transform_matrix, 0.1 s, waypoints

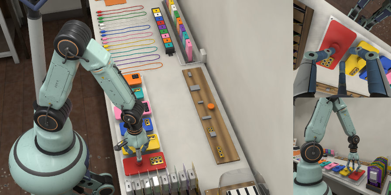R 265 -115 86, 0 0 -100, -1 100 0, 42, tips 0 -29 146, 25 14 147, -25 15 146. Base. Camera 205 -1138 1458, 8 69 -72, 98 -17 -6
matrix: -1.000 -0.010 -0.003 0.265 -0.010 1.000 -0.002 -0.115 0.004 -0.002 -1.000 0.086; gripper: 0.042; thumb: 0.000 -0.029 0.146; index: 0.025 0.014 0.147; middle: -0.025 0.015 0.146
base: 0.000 0.000 0.000

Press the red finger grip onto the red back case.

matrix: -1.000 -0.016 -0.001 0.265 -0.016 1.000 -0.002 -0.112 0.001 -0.002 -1.000 0.077; thumb: 0.000 -0.028 0.146; middle: -0.024 0.014 0.146
